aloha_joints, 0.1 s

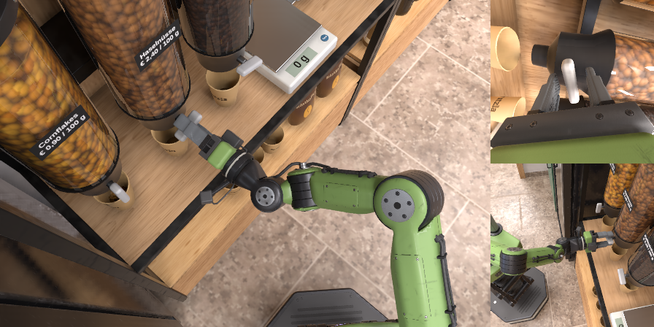R joints 1 62 49 100 -21 -47 10, 542 385 1142, 71 71 1, -26 25 93, 45. Torso joints 272. Camera 147 283 1942, 35 -1 -94, -6 -100 -1
[0.024, 1.088, 0.853, 1.742, -0.364, -0.825, 0.172, 0.48, 0.272]

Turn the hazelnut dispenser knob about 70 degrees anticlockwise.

[0.019, 1.094, 0.866, 1.723, -0.340, -0.809, 0.204, 0.48, 0.272]
